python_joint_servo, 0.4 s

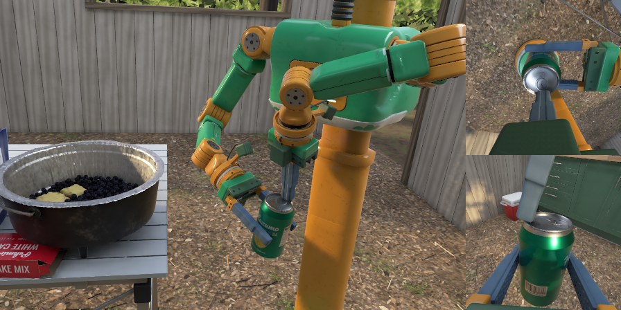R joints 6 31 -37 102 -92 48 -70, 305 38 80, 13 91 -40, 99 -15 -2, 65. L joints 105 22 -115 101 -59 68 -123, 284 39 155, -30 -13 -95, -14 -98 18, 0. Torso joints 736. Camera 925 361 508, -76 -54 -37, -60 80 5
right.servo_j([0.097, 0.536, -0.639, 1.775, -1.607, 0.832, -1.218])
right.gripper.move(0.065)
left.servo_j([1.835, 0.386, -2.002, 1.760, -1.025, 1.188, -2.149])
left.gripper.move(0.000)
torso.move(0.736)

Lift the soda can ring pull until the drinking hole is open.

right.servo_j([0.084, 0.540, -0.640, 1.784, -1.603, 0.829, -1.214])
right.gripper.move(0.055)
left.servo_j([1.838, 0.389, -2.002, 1.759, -1.034, 1.182, -2.148])
